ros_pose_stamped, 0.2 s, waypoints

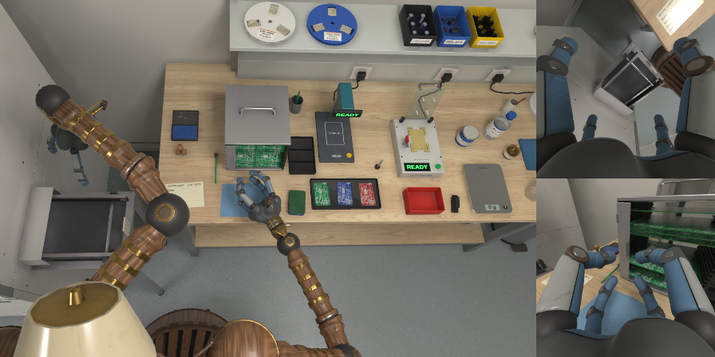R 680 -271 127, 86 50 -4, 33 -63 -71, 54, tips 0 -37 179, 36 0 179, 0 36 179, -36 0 179. L 704 234 337, 0 0 -100, 0 -100 0, 195, tips 0 110 179, 110 0 179, 0 -110 179, -110 0 179. Camera 101 -229 1574, 38 -8 -92, -3 -100 7
right_pose: {position: {x: 0.6796, y: -0.2711, z: 0.1270}, orientation: {x: -0.716, y: 0.093, z: -0.548, w: 0.423}}
right_gripper: {position: 0.0538}
right_thumb: {thumb_x: 0.0000, thumb_y: -0.0370, thumb_z: 0.1789}
right_index: {index_x: 0.0364, index_y: 0.0000, index_z: 0.1787}
right_middle: {middle_x: 0.0000, middle_y: 0.0364, middle_z: 0.1787}
right_ring: {ring_x: -0.0362, ring_y: 0.0000, ring_z: 0.1787}
left_pose: {position: {x: 0.7036, y: 0.2339, z: 0.3373}, orientation: {x: -1.000, y: 0.000, z: 0.001, w: 0.001}}
left_gripper: {position: 0.1954}
left_thumb: {thumb_x: 0.0000, thumb_y: 0.1097, thumb_z: 0.1789}
left_index: {index_x: 0.1098, index_y: 0.0000, index_z: 0.1788}
left_middle: {middle_x: 0.0000, middle_y: -0.1098, middle_z: 0.1788}
left_ring: {ring_x: -0.1098, ring_y: 0.0000, ring_z: 0.1788}

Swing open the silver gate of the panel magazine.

right_pose: {position: {x: 0.7001, y: -0.2518, z: 0.1270}, orientation: {x: -0.719, y: 0.092, z: -0.546, w: 0.420}}
right_gripper: {position: 0.0540}
right_thumb: {thumb_x: 0.0000, thumb_y: -0.0368, thumb_z: 0.1788}
right_index: {index_x: 0.0371, index_y: 0.0000, index_z: 0.1793}
right_middle: {middle_x: 0.0000, middle_y: 0.0371, middle_z: 0.1793}
right_ring: {ring_x: -0.0362, ring_y: 0.0000, ring_z: 0.1782}
left_pose: {position: {x: 0.7043, y: 0.2340, z: 0.3369}, orientation: {x: -1.000, y: 0.000, z: 0.001, w: 0.000}}
